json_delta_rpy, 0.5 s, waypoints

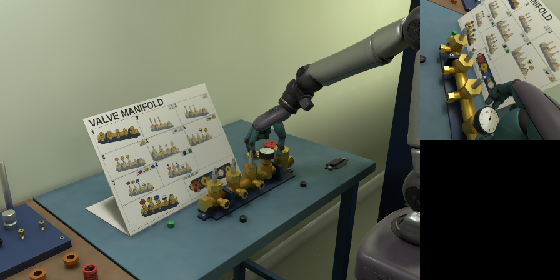R 501 20 104, 0 -1 -100, 70 71 -1, 52, tips 15 13 124, 24 80 125, 6 81 125, -10 40 66, -21 39 60. Base. Camera -217 966 632, 65 -65 -38, -71 -70 -1

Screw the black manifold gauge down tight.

{"arm": {"position": {"x": -1.1, "y": -0.3, "z": -0.5}, "rotation": {"roll": 0.4, "pitch": 0.2, "yaw": 67.3}, "thumb": {"thumb_x": -0.4, "thumb_y": -1.3, "thumb_z": 0.0}, "index": {"index_x": -0.1, "index_y": 0.6, "index_z": 0.0}, "middle": {"middle_x": 0.0, "middle_y": 0.8, "middle_z": 0.0}, "ring": {"ring_x": -0.1, "ring_y": 0.7, "ring_z": -0.9}, "little": {"little_x": 0.6, "little_y": 0.1, "little_z": -0.7}}, "base": {"forward": 0.4, "left": 0.0, "turn_left": 0.0}}
